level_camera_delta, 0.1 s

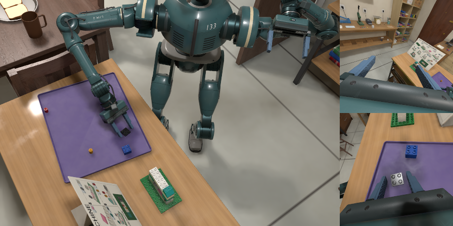R -118 1245 758, 48 73 -48, -70 0 -71, 52. L 444 799 818, -16 36 -92, -99 -2 16, 110. Base. Camera 1264, 5 82 57, 100 -6 0

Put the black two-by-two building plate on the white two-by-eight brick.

R500502500 L500500500 B500500500
